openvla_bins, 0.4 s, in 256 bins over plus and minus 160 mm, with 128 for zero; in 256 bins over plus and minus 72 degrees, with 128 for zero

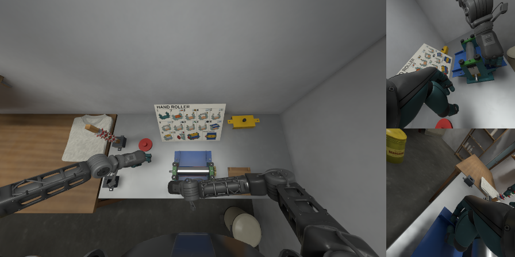R -86 342 765, 13 23 96, -99 10 11, 0, tips 18 34 107, 19 54 107, 7 45 63, -10 43 55. L -268 183 708, 1 36 93, -88 44 -16, 31, tips 16 -24 124, 24 -70 125, 6 -70 125, -10 -40 66. Base. Head 0 69. Camera 1722, 0 -36 -93

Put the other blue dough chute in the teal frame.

128 128 128 128 128 128 19 128 128 127 128 131 128 127 127 135 128 126 134 128 128 128 128 128 128 82 128 128 128 128 128 128 128 128 128 128 128 128 128 128 128 128 128
